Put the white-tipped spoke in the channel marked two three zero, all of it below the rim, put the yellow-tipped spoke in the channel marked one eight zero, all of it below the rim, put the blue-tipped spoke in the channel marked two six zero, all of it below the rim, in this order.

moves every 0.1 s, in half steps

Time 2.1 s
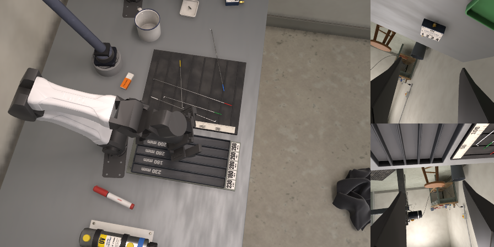C570 R502732321574567509491496600075 L509731473570571497489515598075

R500500500500500500495
R500502510499504506500
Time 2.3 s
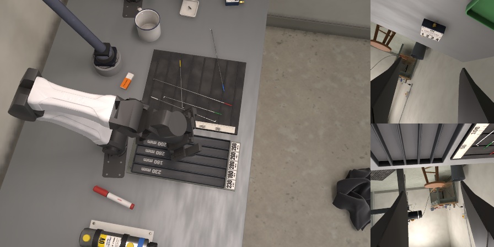C570 R502732321574567509492496600070 L509731473570571497489515598075

R501506524498510511474
R501510549498520521500
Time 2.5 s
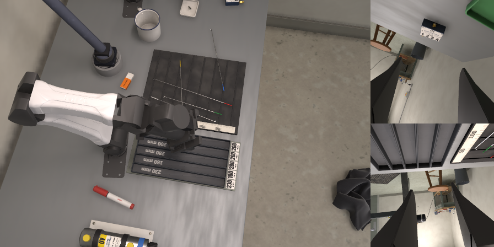C570 R502734325570571506496496600044 L509731473570571497489515598075

R501514572497528530480
R500522587499534536500
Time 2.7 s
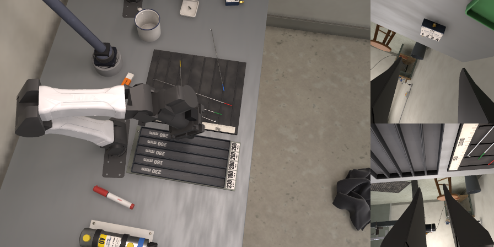C570 R502736332562578498507497600028 L509731473570571497489515598075

R496532592499538538500
R493542595502536540500
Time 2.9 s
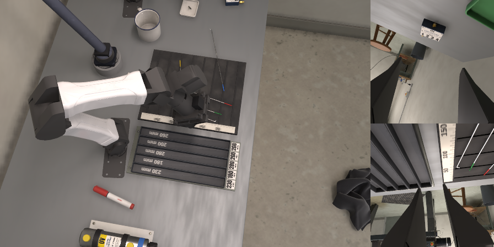C570 R502739342551586491521498598028 L509731473570571497489515598075

R494550586506534538500
R494550569507528532500
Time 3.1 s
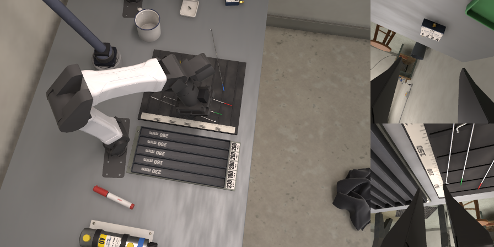C570 R502745350538592488533499594028 L509731473570571497489515598075

R496546548504518522500
R494530529502508513500
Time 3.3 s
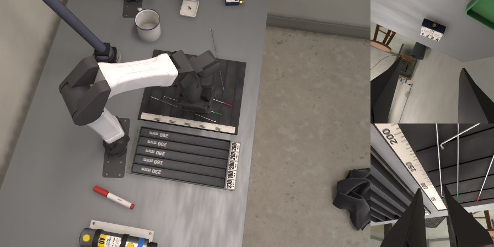C570 R501749354532594487538500593028 L509731473570571497489515598075

R498514514
hold
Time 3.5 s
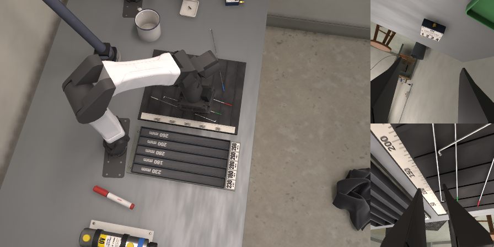C570 R501750354530594487538500592028 L509731473570571497489515598075

hold
R502500506502502499494
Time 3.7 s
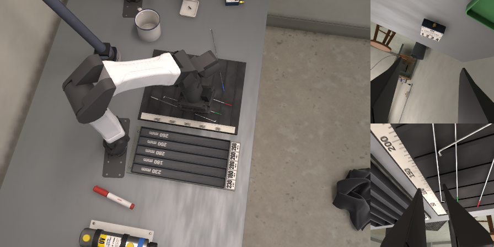C570 R501750354530594487538500592028 L509731473570571497489515598075

R501506512504504499500
R497516517507506500500
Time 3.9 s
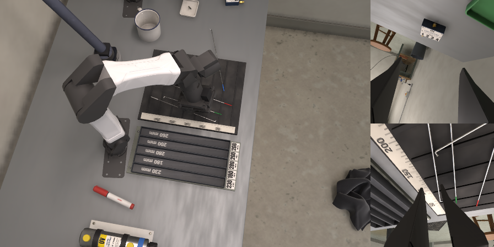C570 R501750356531594488540498592022 L509731473570571497489515598075

R495528516510508500500
R492536513511510502500
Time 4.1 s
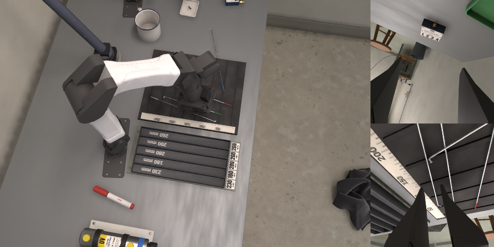C570 R501753357531595491543495590022 L509731473570571497489515598075

R494536509
R495532504
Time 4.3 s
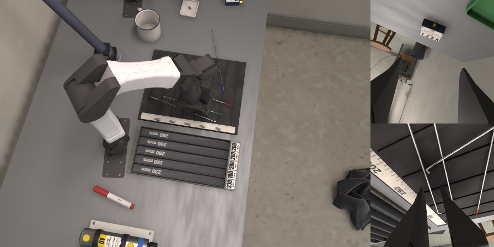C570 R501756358531595492544493589022 L509731473570571497489515598075

R497528500
R496524501
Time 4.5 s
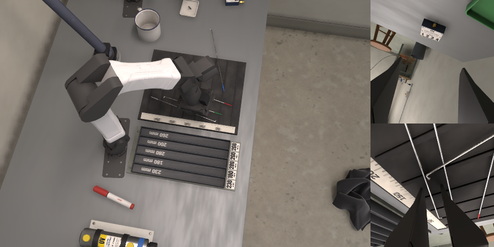C570 R500757358531595492544493589022 L509731473570571497489515598075

hold
R497514500500502503478
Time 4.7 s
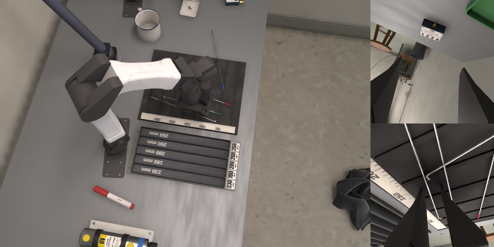C570 R500758358531595492544493589022 L509731473570571497489515598075

hold
hold
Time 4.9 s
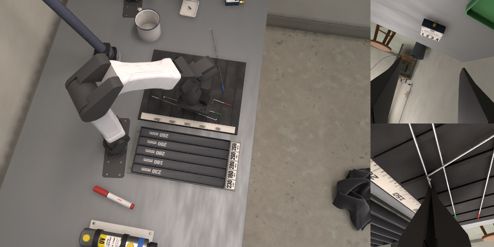C570 R501758358531595492544493589001 L509731473570571497489515598075

hold
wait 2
R494494499
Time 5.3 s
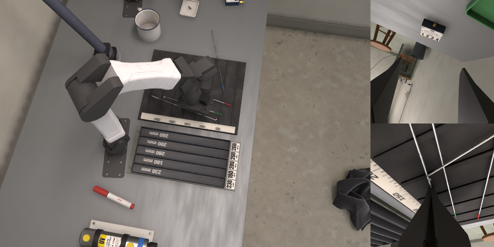C570 R501758358531595492544493589000 L509731473570571497489515598075

R495470496500500503500
R496438478500496500500
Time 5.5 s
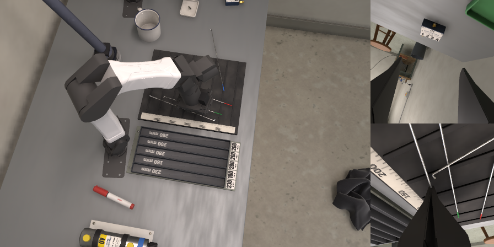C570 R499755357528595490544496590000 L509731473570571497489515598075

R503414460502490496500
R505422429502488493500
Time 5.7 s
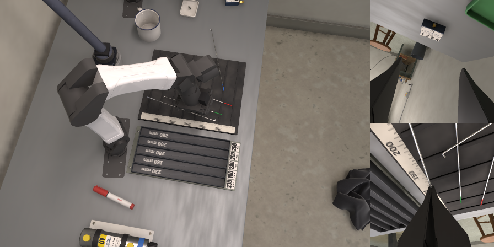C570 R499747352530595492541495591000 L509731473570571497489515598075

R500446403501486494500
R494472388499486496500
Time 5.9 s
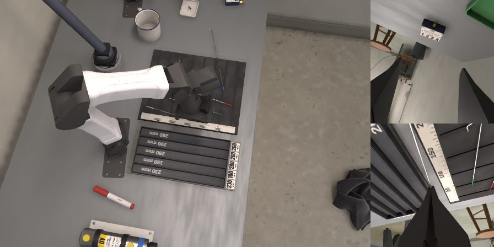C570 R500742341533594493536494593000 L509731473570571497489515598075

R489488384498486497500
R487502385497486500500
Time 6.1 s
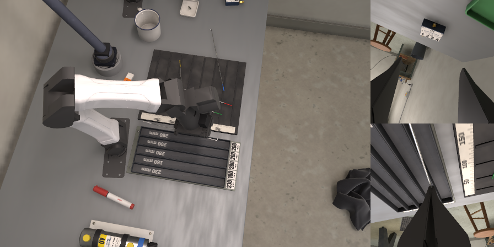C570 R499741329534594494532495595000 L509731473570571497489515598075

R490508383499486498500
R493518386499486498500
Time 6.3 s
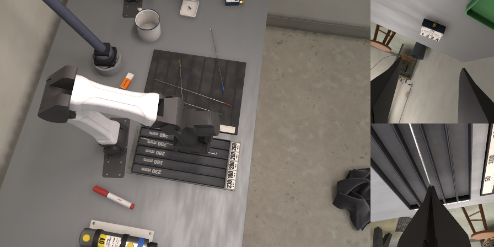C570 R499742317534594495527495596000 L509731473570571497489515598075

R494524395499488496500
R494532418499492498500
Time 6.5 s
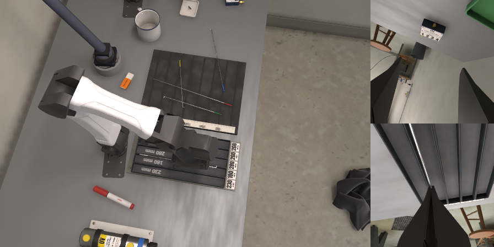C570 R498744307537593495523496597000 L509731473570571497489515598075

R494534448500496500500
R495526474
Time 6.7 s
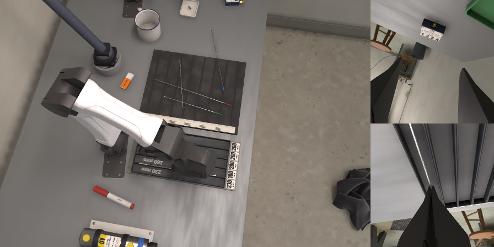C570 R498747302536593495522496597000 L509731473570571497489515598075

hold
hold
R498506501
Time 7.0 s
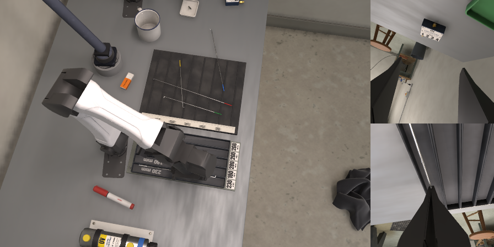C570 R498748302536593495523496597000 L509731473570571497489515598075

R500508500
R502516496503498500500
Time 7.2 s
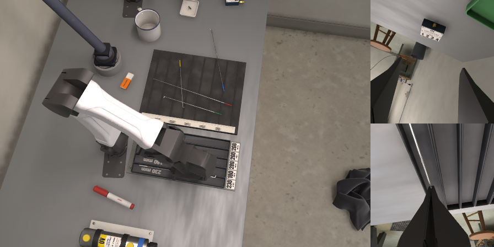C570 R498748301536593495522496597000 L509731473570571497489515598075

R506524491
R506534491
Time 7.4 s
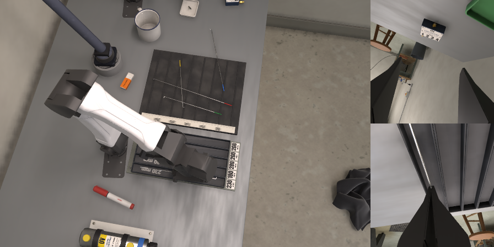C570 R499750300536593496522496597000 L509731473570571497489515598075

R504536495
R499534498
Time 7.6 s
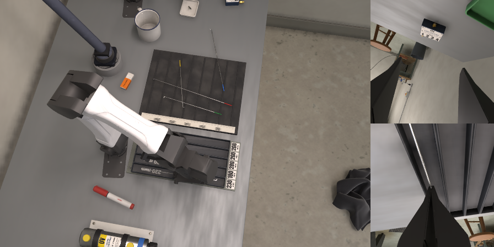C570 R499753300536593496522496597000 L509731473570571497489515598075

R500530500501500502500
R500526500
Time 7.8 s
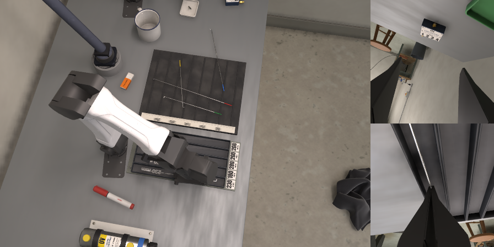C570 R499756300536593496522496597000 L509731473570571497489515598075

R500522500
hold
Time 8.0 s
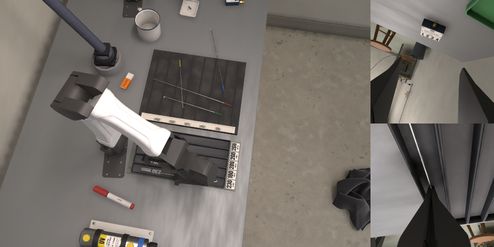C570 R499757300536593496522496597000 L509731473570571497489515598075

hold
R498510501503500500510
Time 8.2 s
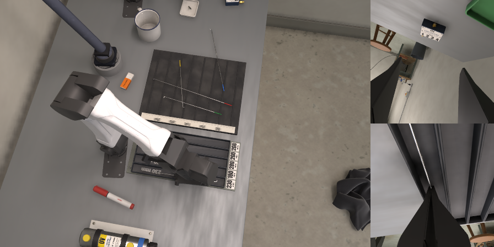C570 R499757300536593496522496597000 L509731473570571497489515598075

R498510501503500500509
hold
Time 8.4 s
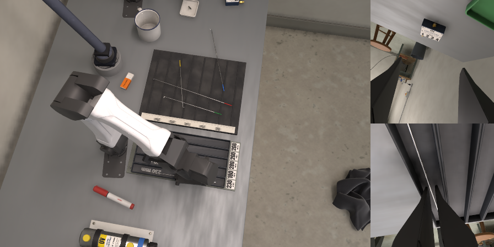C570 R500757300537593497522495597009 L509731473570571497489515598075

hold
R493506500
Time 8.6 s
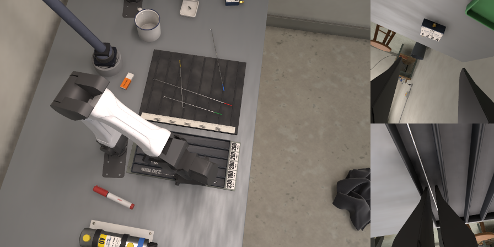C570 R500757300537593497522495597009 L509731473570571497489515598075

R493488500
R494466505501496504500
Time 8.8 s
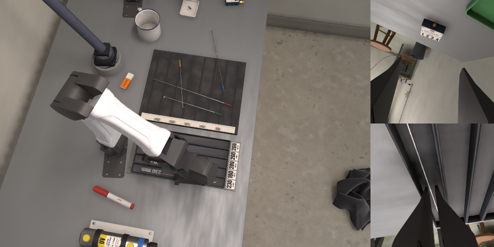C570 R499756300535593498522494597009 L509731473570571497489515598075

R497440527498474501500
R504424552498450497500
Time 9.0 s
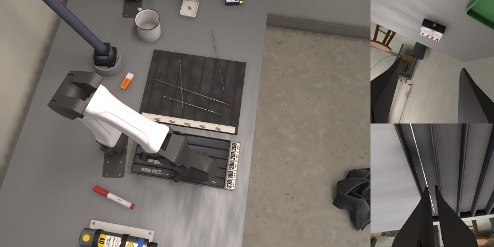C570 R498750304534594501511495599009 L509731473570571497489515598075

R503436585498434494500
R500458607499428496506
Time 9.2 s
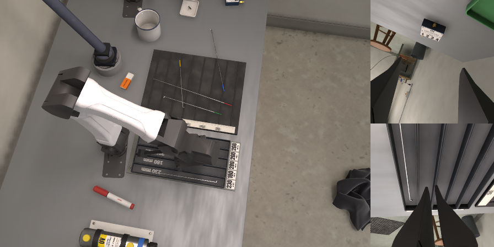C570 R499745313535593509488495599009 L509731473570571497489515598075

R493476619499424498500
R492484618499426498513
